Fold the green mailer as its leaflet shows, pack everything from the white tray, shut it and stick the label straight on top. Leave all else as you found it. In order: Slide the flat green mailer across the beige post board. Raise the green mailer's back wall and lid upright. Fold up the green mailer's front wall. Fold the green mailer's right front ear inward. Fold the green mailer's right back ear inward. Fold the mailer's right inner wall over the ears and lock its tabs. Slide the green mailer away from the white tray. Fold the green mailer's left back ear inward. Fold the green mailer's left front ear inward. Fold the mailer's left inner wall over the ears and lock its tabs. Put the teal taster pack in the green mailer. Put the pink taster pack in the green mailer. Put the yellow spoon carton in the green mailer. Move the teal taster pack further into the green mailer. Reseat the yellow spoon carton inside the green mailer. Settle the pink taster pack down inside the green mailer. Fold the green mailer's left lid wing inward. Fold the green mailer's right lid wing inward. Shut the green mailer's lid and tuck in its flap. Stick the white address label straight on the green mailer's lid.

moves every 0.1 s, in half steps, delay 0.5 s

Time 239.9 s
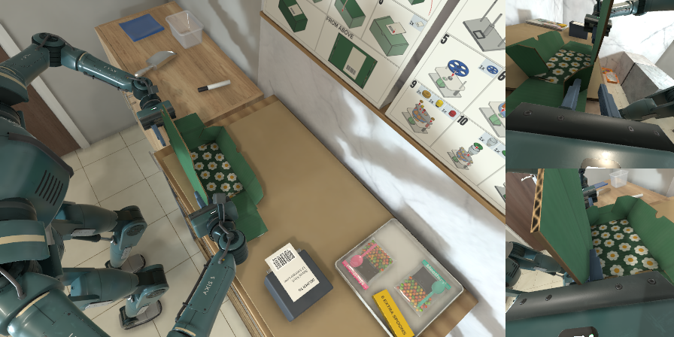C558 R467685344452537580586502551003e463643234 L441691390551521416415500448038e344655453

L508500477
R502506500 L504502480500502500485
L502502484
L501502488500500500500
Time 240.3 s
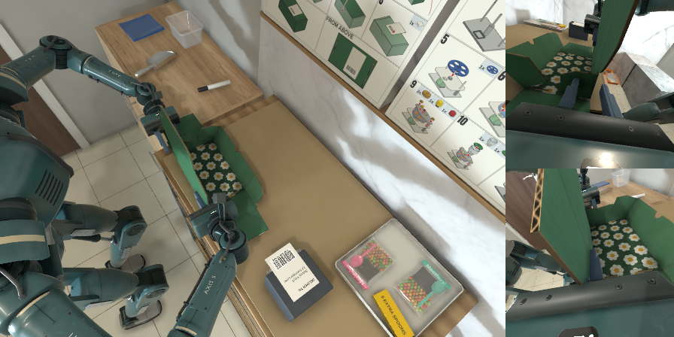C558 R466685343451537579585502553003e463643235 L445690383551521417415500448034e349657452

L501500492
hold
hold
hold
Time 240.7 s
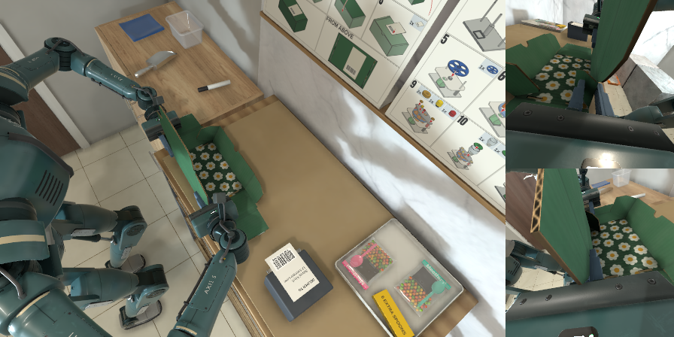C558 R466685343451537579585502553003e463643235 L447690378551521417415500448015e352658451

L486496537500500500514
L473490574500500500529e455472512
L477486590504500502500e459464512
L494484586509500507528
